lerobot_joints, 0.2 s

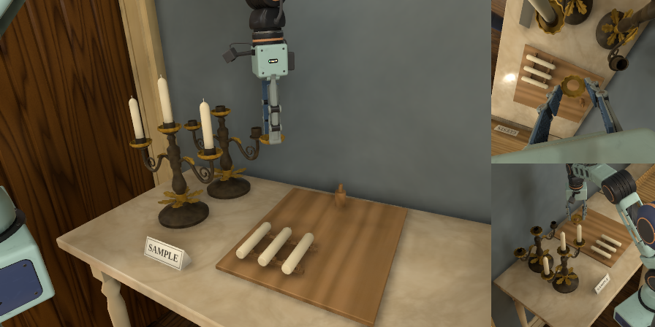R joints -11 36 -22 83 14 64 23, 585 -37 226, -1 0 -100, 59 81 0, 55. Torso joints 385. Camera 74 -523 428, 61 70 -37, 73 -68 -8
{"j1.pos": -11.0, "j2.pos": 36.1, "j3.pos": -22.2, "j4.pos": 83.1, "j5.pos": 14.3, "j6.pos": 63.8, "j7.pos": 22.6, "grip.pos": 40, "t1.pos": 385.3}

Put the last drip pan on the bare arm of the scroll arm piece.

{"j1.pos": -14.3, "j2.pos": 38.2, "j3.pos": -21.8, "j4.pos": 75.7, "j5.pos": 14.2, "j6.pos": 69.0, "j7.pos": 28.5, "grip.pos": 33, "t1.pos": 385.3}
